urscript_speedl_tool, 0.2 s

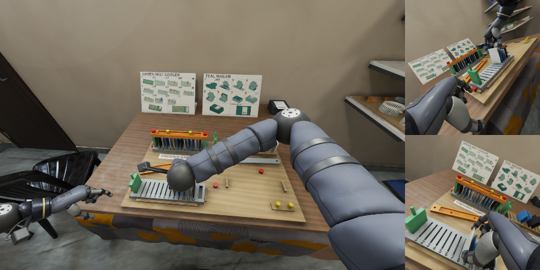R -114 507 319, -28 96 2, 8 0 100, 34, tips 15 12 124, 15 78 125, 7 45 62, -11 43 56, -22 42 51. L -378 557 240, 42 90 10, -52 32 -79, 47, tips 15 -4 124, 15 -88 126, 6 -43 74, -10 -40 66, -22 -39 59. Base. Head -10 41. Camera 1439, 0 66 75, 100 0 0

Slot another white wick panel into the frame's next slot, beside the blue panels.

speedl(in_tool([0.000, 0.000, 0.000, 0.00, 0.00, 0.00]), a=5) # right
rq_move(205) # right
set_thumb([0.000, 0.000, 0.000]) # right
set_index([0.000, 0.000, 0.000]) # right
set_middle([0.000, 0.000, 0.000]) # right
set_ring([0.000, 0.000, 0.000]) # right
set_little([0.000, 0.000, 0.000]) # right
speedl(in_tool([0.000, 0.000, 0.000, 0.00, 0.00, 0.00]), a=5) # left
rq_move(131) # left
set_thumb([0.000, 0.000, 0.000]) # left
set_index([0.000, 0.000, 0.000]) # left
set_middle([0.000, 0.000, 0.000]) # left
set_ring([0.000, 0.000, 0.000]) # left
set_little([0.000, 0.000, 0.000]) # left
set_base([0.000, 0.000, 0.00])
set_head([0.00, 0.00])
